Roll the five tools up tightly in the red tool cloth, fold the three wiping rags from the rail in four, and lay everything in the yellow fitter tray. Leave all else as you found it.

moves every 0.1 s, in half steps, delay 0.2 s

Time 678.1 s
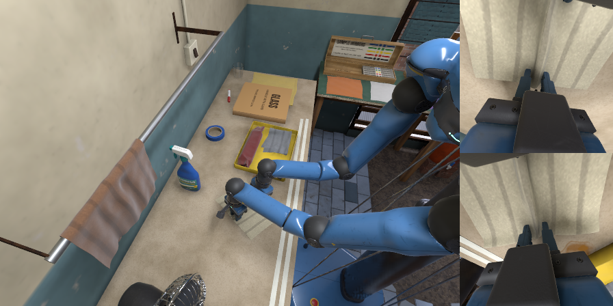C548 R531752396492600495441500580024e615700403 L505752377502600501559500419025e568687330

R500506500500500500494 L499506498499500498495
hold
R501506502500500500495 L499508498500500500495
hold
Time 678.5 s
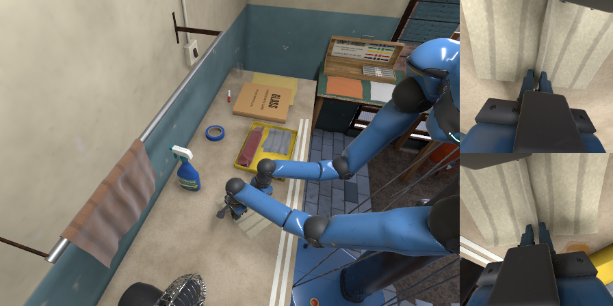C548 R531752396493600495441500580014e614700403 L505752377502600501559500419015e568686330

R500506500502500499497 L501506497499500498495
hold
L500506500500500500494
R501508502500500500495
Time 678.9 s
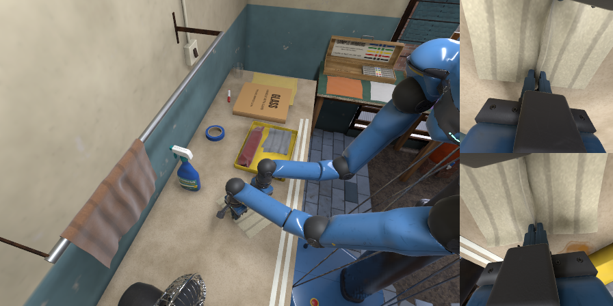C548 R531752396493600495440499580005e614700403 L505752377502600501559500419011e568686330

hold
R501506502
hold
hold
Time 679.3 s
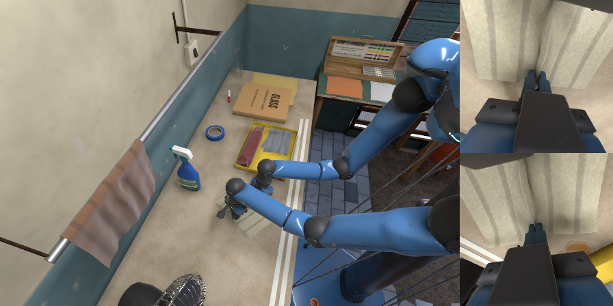C548 R531752396493600495440499580003e614700403 L505752377502600502559500419011e568687330

R500508500
hold
hold
L498500501
hold
L498502501
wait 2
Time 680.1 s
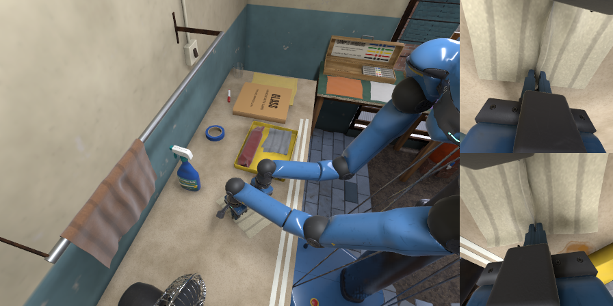C548 R531752396493600495441499580003e614700403 L505752377502600502559500419011e568687330

L500502500500500500510
L500502500500500500507
hold
L498502501
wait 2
L498502501500500500508
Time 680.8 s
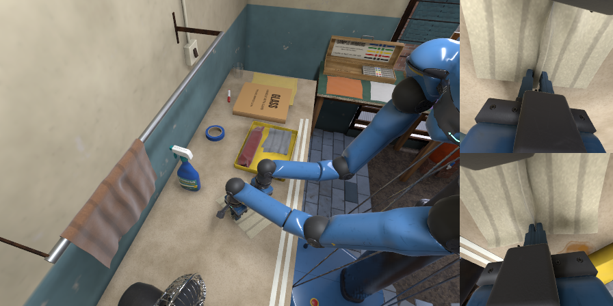C548 R531752396493600495440499580003e614700403 L505752377502600501559500419018e568687330

hold
hold
hold
L500502500500500500508
hold
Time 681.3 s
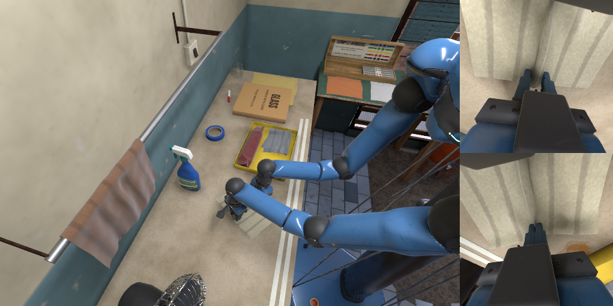C548 R531752396493600495440499580003e614700403 L505752377502600501559500419026e568687330

L500502500500500500507
hold
hold
hold
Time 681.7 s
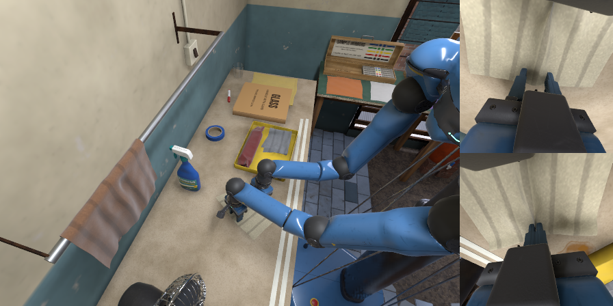C548 R531752396493600495441499580003e614700403 L505752377502600502559500419041e568687330

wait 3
L500496500
L499494498499500498500
L501496497
L501498496502500499504
L501500496
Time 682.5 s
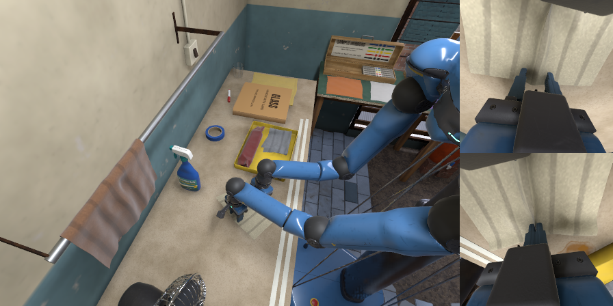C548 R531752396493600495440499580003e614700403 L505751377503600501559500419041e568687330

L501500497
L502504499
L500508500
hold
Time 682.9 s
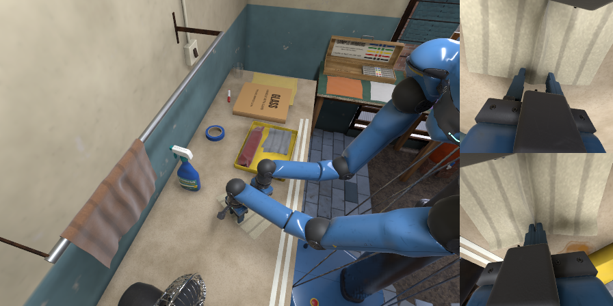C548 R531752396493600495441499580003e614700403 L505752376503600502559500419045e569688329

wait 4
L498502501
L496504501
hold
hold
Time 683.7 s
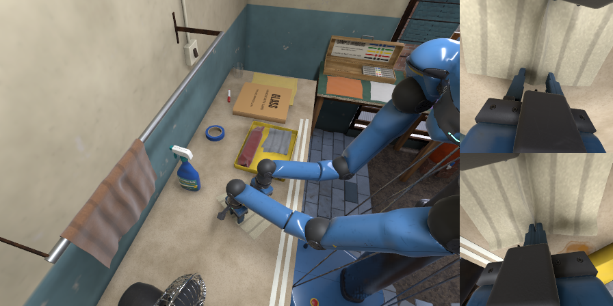C548 R531752396493600495441499580003e614700403 L505752376502600502559500419045e569687329

hold
hold
L498504501
hold
hold
L498506501
hold
L500504500500500500494
hold
hold
L498506501
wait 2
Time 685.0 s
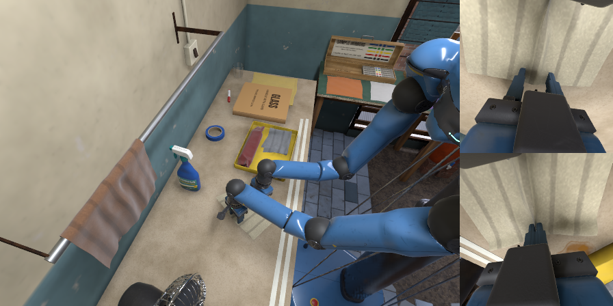C548 R531752396493600495440499580003e614700403 L505752376502600502559500419045e569687329

hold
hold
L500506500
hold
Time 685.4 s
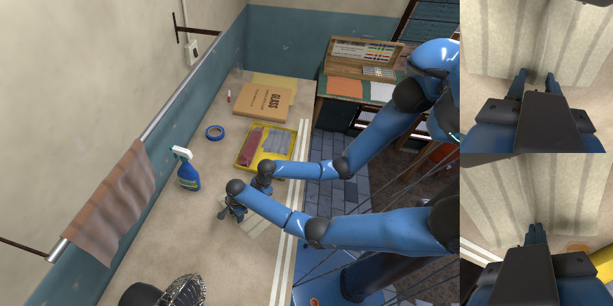C548 R531752396493600495440499580003e614700403 L505752376502600502559500419039e569687329

L500504500499500498495
hold
L500506500
hold
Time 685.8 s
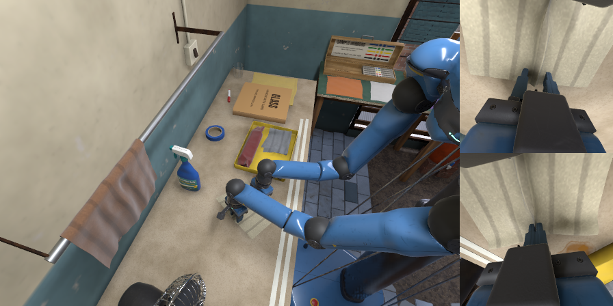C548 R531752396493600495440499580003e614700403 L505752376503600502559500419034e568687330

L500506500500500500495
hold
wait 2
L500506500500500500495
hold
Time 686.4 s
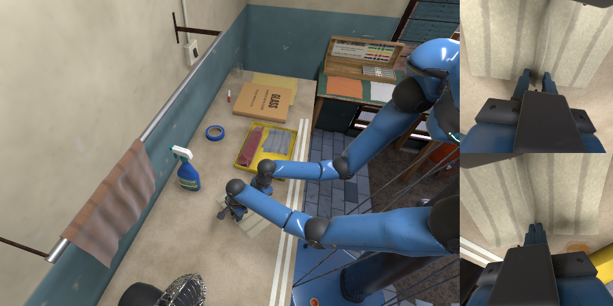C548 R531752396493600495440499580003e614700403 L505752376502600502559500419029e569687329

hold
hold
L500506500499500498495
hold
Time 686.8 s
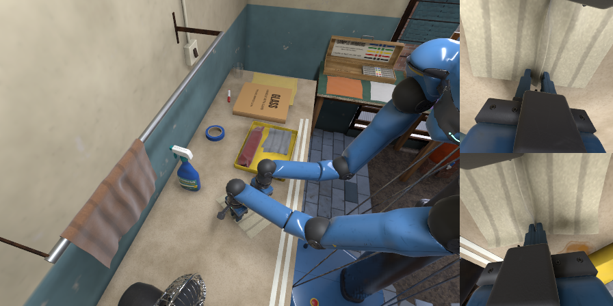C548 R531752396493600495440499580003e614700403 L505752376502600502559500419024e569687329

hold
hold
L499506498500500500495
hold
hold
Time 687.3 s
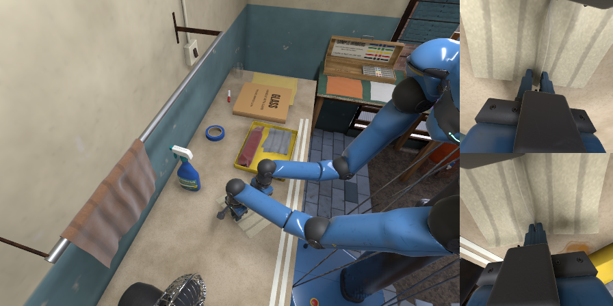C548 R531752396493600495440499580003e614700403 L505752376502600502559500419016e569687329

hold
L500506500499500498494
hold
hold
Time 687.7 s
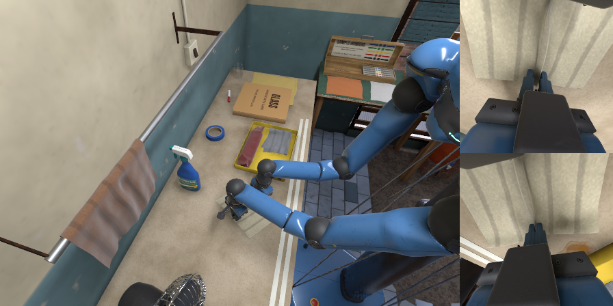C548 R531752396493600495440499580003e614700403 L505752376502600502559500419010e569687330

hold
L500508500500500500497
hold
L501506497
hold
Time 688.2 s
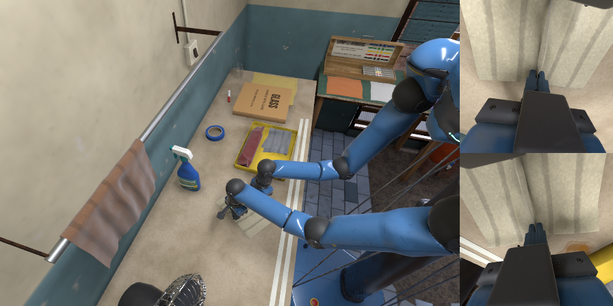C548 R531752396493600495440499580003e614700403 L505752376502600502559500419006e569687330

hold
hold
L499508498
hold
hold
hold
L499506498
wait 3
L500508500
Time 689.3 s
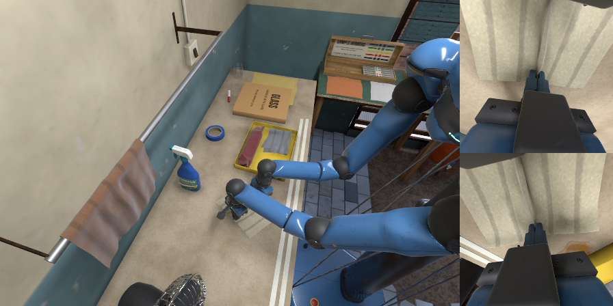C548 R531752396493600495440499580003e614700403 L505752376502600502559500419006e569687329

hold
hold
L499506498
hold
hold
hold
hold
L499508498
hold
hold
L499506498
hold
hold
hold
hold
L500508500
hold
hold
L499506498
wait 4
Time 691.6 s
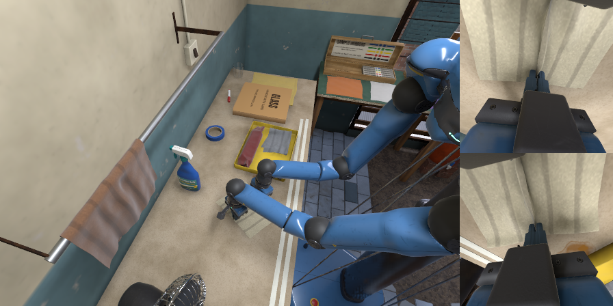C548 R531752396493600495440499580003e614700403 L505752376502600502559500419006e569687329

L499508498
hold
hold
L499506498
hold
hold
hold
hold
hold
hold
L500508500
hold
L499506498
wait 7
R501504502496500501500 L500504500501498497500
R501502502495500504500 L500500500
R500496500495498504500 L500496500501496497490
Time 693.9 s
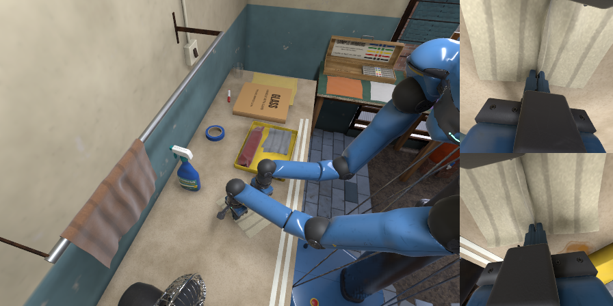C548 R531752396493600495440500580003e615700403 L505752376502600502559500419006e568687329

R500490500496498506500 L500490500501496497500
R500482500499498504500 L500480500501498497500
R500476500501498504500 L502472499502498499500
R500468500503498501500 L501466497503496503500
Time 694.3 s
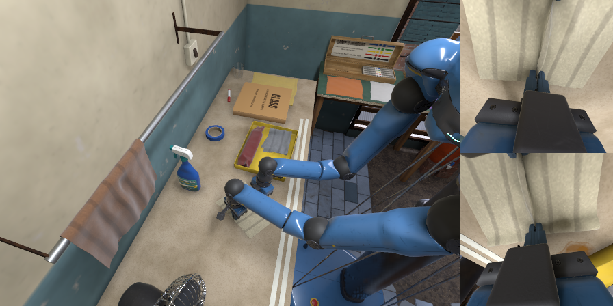C548 R531751396489599491440500580002e617700404 L505751376504600503561500421006e568687329

R501462502504498501500 L501464497503496503500
R499460503504498501500 L501462497503496503500
R498464501504498501500 L501466497
R500474500504498501500 L500474500503498501500
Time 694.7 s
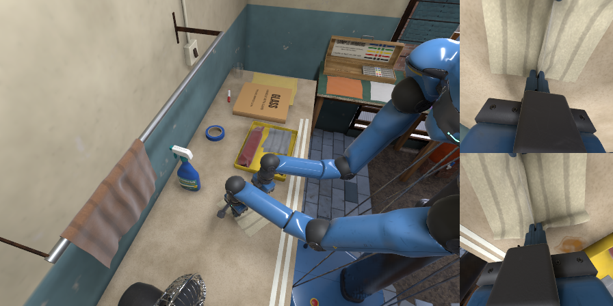C548 R531743397488599494438497579002e616700403 L505743376503600506563503422005e570689328

R501482502 L500482500
L500490500
hold
hold
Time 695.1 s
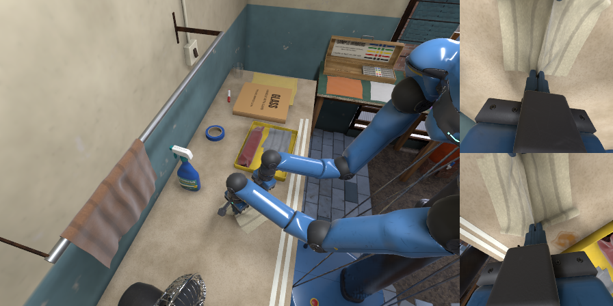C548 R530738397487599496438495578002e615700403 L505738376501600507564504423005e570689327

hold
hold
hold
L502498499
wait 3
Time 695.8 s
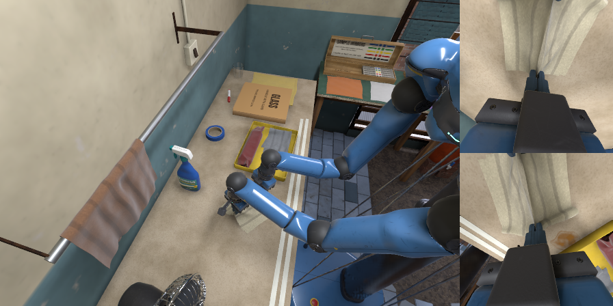C548 R530738397488599496438496578002e615700403 L505738376502600507564504423005e570689327

R500492500503498501500 L502492499501498502500
R500482500505496502500 L502484499503498503500
R499472503506494504500 L504474499506496506500
R499462504508494504500 L504464499506492506500
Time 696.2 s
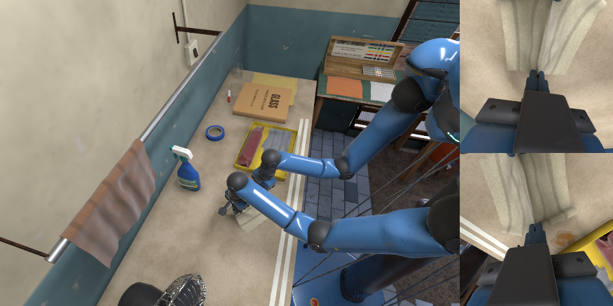C548 R530736397487599497437494577002e615700403 L506736376500600508565506424005e571689327

R500456506508492506500 L506458498507490508500
R498454507509490507500 L506456500509490507500
R497456510511490507500 L506458500509490507500
R497460510511490507500 L504460501507488508500
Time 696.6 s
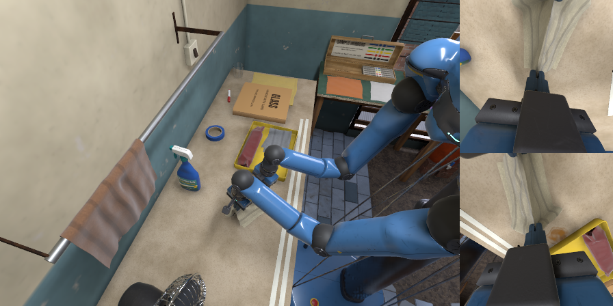C548 R530727398482598502432486572002e614700402 L507727376494599514569515429005e574692325

R498464513509490507500 L508464506507488508500
R500466519507488508500 L512466511507486508500
R502466529507486508500 L515466518508484510500
R504466535510484509500 L517466524508484510500
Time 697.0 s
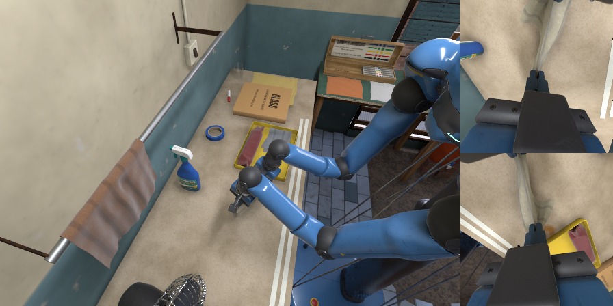C548 R529719401476597507428477565002e614699402 L508719377486597519574523437005e577693324

R503468539510484509500 L520468527508482510500
R503470539510484509500 L520470527508482510500
R504472537507486508500 L518474528508484510500
R503476533506488506500 L515478524505486509500
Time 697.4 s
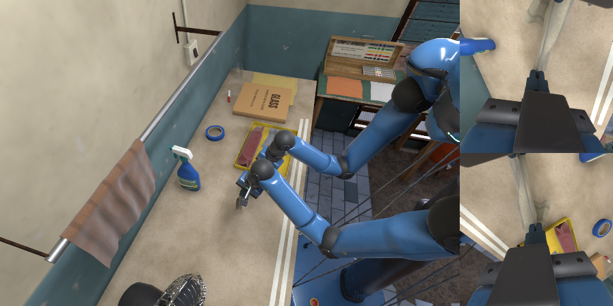C548 R530712410468594510422468554002e616700404 L513712383475594522580533449005e581694325

R502484525506490504500 L513484519504488505500
R501490516504494505500 L508490512503492503500
L504494505
R501498502
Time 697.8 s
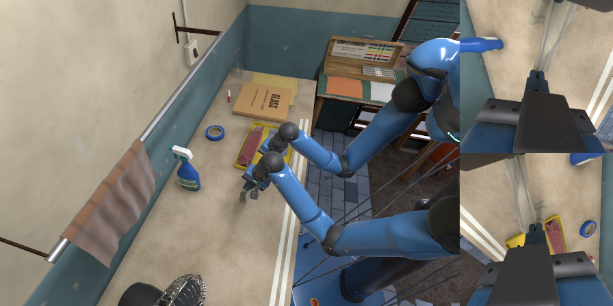C548 R531708415463592511420463547002e617700405 L515708387469592522582538457004e583695326

hold
hold
hold
hold
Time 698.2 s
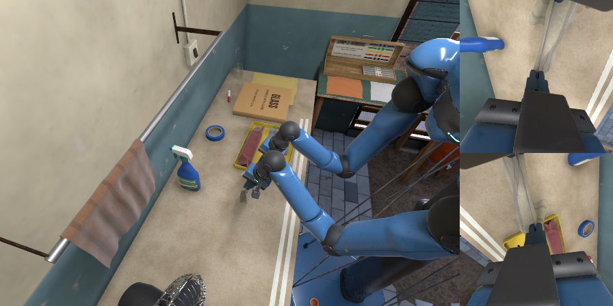C548 R531708416463592511420462547002e617700405 L516708387469592523582538458004e583695326

hold
hold
hold
hold
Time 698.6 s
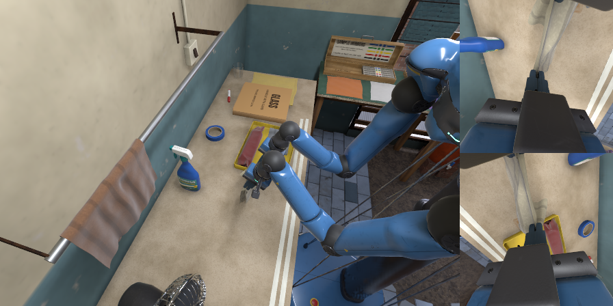C548 R531708416463592511420462547002e617700405 L516708387469592522582538458004e583695326

hold
hold
hold
hold
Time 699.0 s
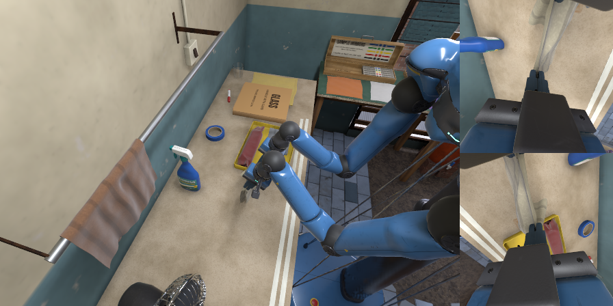C548 R531708416463592511420462547002e617700405 L516708387469592522582538458004e583695326

R500500513500498500500 L502500512500498500500
R501500527500496500500 L505500526500496500500
R504500547500494500500 L509498545500494500500
R507498568500492500500 L513498563500492500500
R508498584500490500500 L517500579500490500500
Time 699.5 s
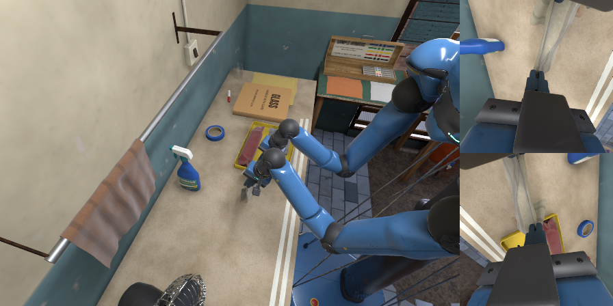C548 R531708421463592510419463545002e617700407 L517708393469592522583538460004e583693330

R509500592500490500500 L520500588500488500500
R511500598502490499500 L521498592500488500500
R513500597502492499500 L521498592500490500500
R514500590500494500500 L521498586500494500500
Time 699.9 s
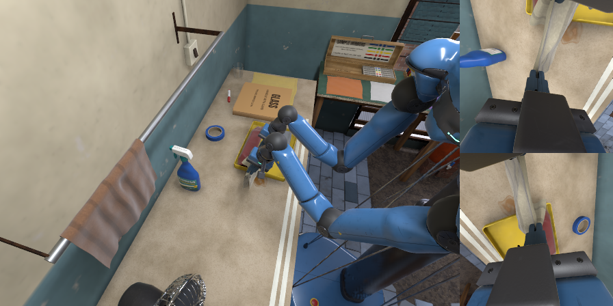C548 R533708441462592506415463538002e616699413 L521708412467593518587537467004e581688342

R518500583500496500500 L521498579502496499500
R521500578 L524500576
R524502576 L524502574
R526504574 L523504572
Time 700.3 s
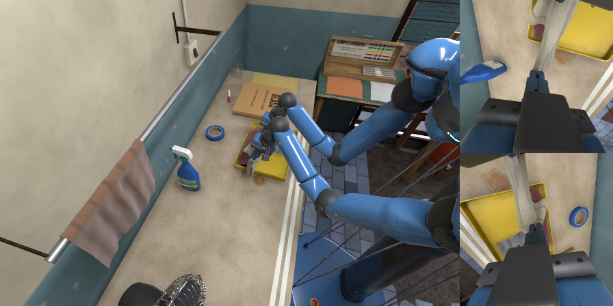C548 R537708461462592504414463535002e614698421 L526708430467593517588537470004e581679354

R522506571 L524506570
R520510559502500499500 L520508559
R515510543 L514510542
R509514526 L509514525
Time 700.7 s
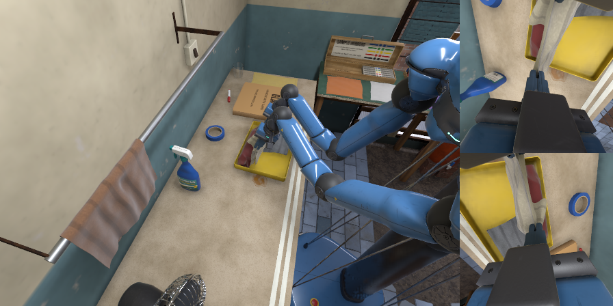C548 R542710476462593505414463535002e614697427 L531709445467593517588537470004e582671364

R506518513 L504520511
R504524505501500497500 L502526506499500498500
R504528505499500496500 L504528505499500496500
R502530506499500496500 L504528505
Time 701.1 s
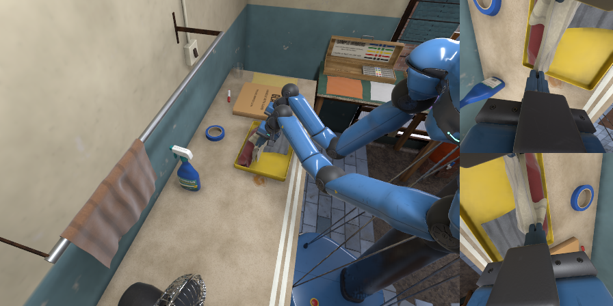C548 R543714480463593505414464535002e615697427 L532714449467593517588536470004e582668366

R506528504499500496500 L503528503499500496500
R512522498 L509524497499500496500
R518518492499500496500 L518518490499500496500
R526518484 L526518484499500496500
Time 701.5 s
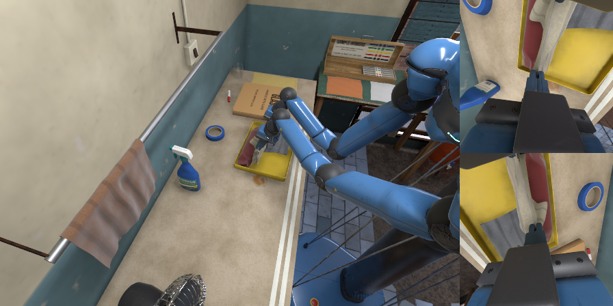C548 R545720481466594504413466535002e616697426 L533720450470594516589534469004e582667367

R530516483499498496500 L532518483499500496500
R534520482498498494500 L533520480498500494500
R534524482497500492500 L531524481497500492500
R534526482497500492500 L533526480497500492500
